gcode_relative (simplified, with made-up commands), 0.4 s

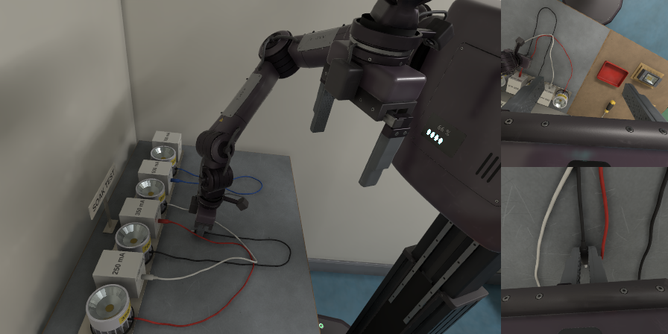R 407 -348 18, 15 -6 -99, 36 93 0, 10. L 305 -48 502, 0 0 -100, 0 100 0, 110. Base. Camera 564 217 719, -35 -71 -61, -93 35 13

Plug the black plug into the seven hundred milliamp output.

T1 G91 G1 X-10.6 Y-43.1 Z53.7 A0.0 B0.0 C0.0 S0.4
